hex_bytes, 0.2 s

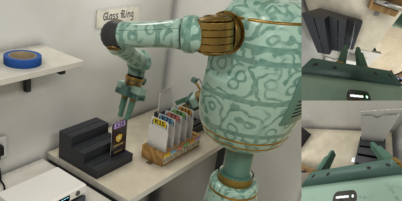R 192 773 1848, -81 54 25, 29 0 96, 110. L -31 677 1493, -18 96 -20, 78 1 -63, 24. Base. Camera 875, 4 38 93, 99 -10 0

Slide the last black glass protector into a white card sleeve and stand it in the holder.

8729988F667D7F08F1000800800800800800800C84800800800
